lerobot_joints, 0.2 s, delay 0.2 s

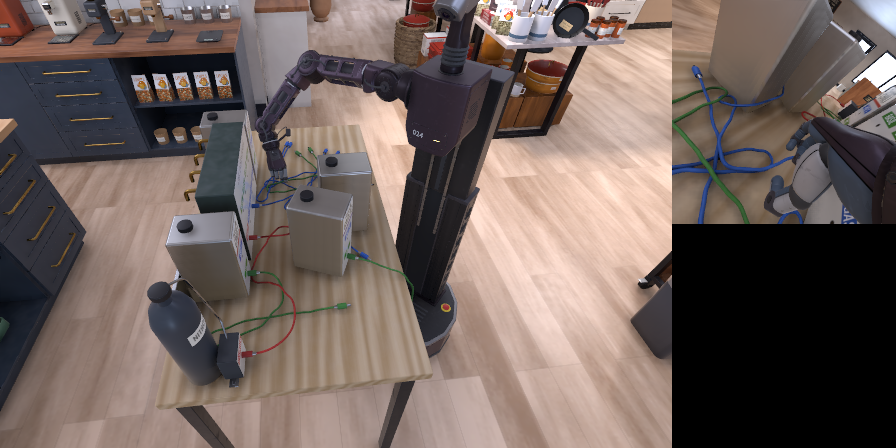R joints 5 89 -50 76 -28 53 71, 292 -466 966, -7 5 -100, 52 85 0, 23, tips 13 15 90, 13 65 91, 5 37 62, -8 34 56, -18 33 50. Torso joints 834. Base. Camera 1017 378 1830, -54 -44 -71, -63 78 0
{"j1.pos": 5.2, "j2.pos": 89.0, "j3.pos": -50.5, "j4.pos": 75.6, "j5.pos": -28.4, "j6.pos": 53.2, "j7.pos": 71.2, "grip.pos": 29, "thumb_x.pos": 13.3, "thumb_y.pos": 15.2, "thumb_z.pos": 90.3, "index_x.pos": 13.5, "index_y.pos": 65.0, "index_z.pos": 91.4, "middle_x.pos": 5.5, "middle_y.pos": 36.6, "middle_z.pos": 62.4, "ring_x.pos": -8.4, "ring_y.pos": 33.7, "ring_z.pos": 55.6, "little_x.pos": -18.0, "little_y.pos": 33.1, "little_z.pos": 49.6, "t1.pos": 834.4, "forward.pos": 0.0, "left.pos": 0.0, "turn_left.pos": 0.0}

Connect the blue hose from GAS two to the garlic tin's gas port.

{"j1.pos": 11.6, "j2.pos": 77.3, "j3.pos": -47.9, "j4.pos": 69.9, "j5.pos": -44.9, "j6.pos": 56.2, "j7.pos": 66.5, "grip.pos": 22, "thumb_x.pos": 13.3, "thumb_y.pos": 16.5, "thumb_z.pos": 90.3, "index_x.pos": 13.5, "index_y.pos": 60.4, "index_z.pos": 91.1, "middle_x.pos": 4.9, "middle_y.pos": 36.6, "middle_z.pos": 61.2, "ring_x.pos": -8.4, "ring_y.pos": 33.8, "ring_z.pos": 53.8, "little_x.pos": -18.0, "little_y.pos": 33.2, "little_z.pos": 49.4, "t1.pos": 834.5, "forward.pos": 0.0, "left.pos": 0.0, "turn_left.pos": 0.0}
